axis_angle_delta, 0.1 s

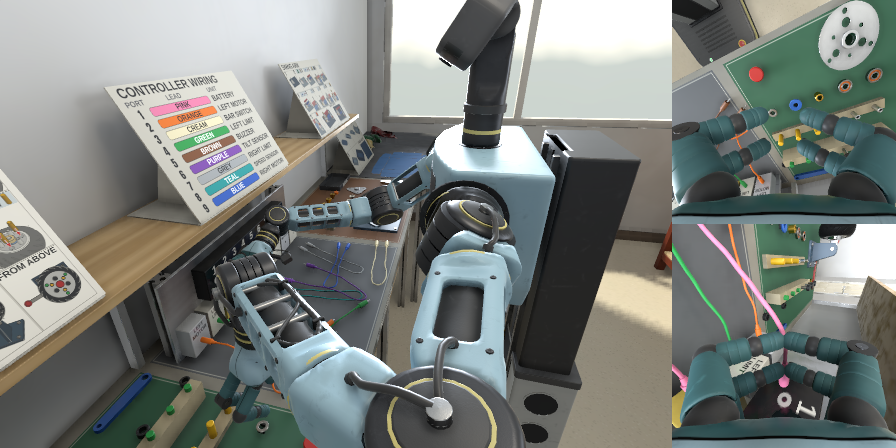R 549 53 142, 8 90 -42, 0 42 91, 0, tips 19 -6 108, 19 6 108, -19 8 109, -19 -7 109. L 329 330 171, 0 0 -100, 39 92 0, 26, tips 19 21 109, 19 -21 109, -19 -21 109, -19 21 109. Base. Camera 99 666 660, 28 -85 -44, -96 -29 -4

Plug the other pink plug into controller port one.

right position: 0.3 -0.6 0.3; rotation: -0.03 -0.41 -0.91 1.7; thumb: 0.0 0.9 -0.7; index: 0.0 -1.3 -1.2; middle: 0.0 -1.4 -1.3; ring: 0.0 1.5 -1.3
left position: 0.0 0.0 0.0; gripper: 2.7; thumb: 0.0 0.0 0.0; index: 0.0 0.0 -0.1; middle: 0.0 0.0 0.0; ring: 0.0 0.0 0.0
base: 0.0 0.0 0.0
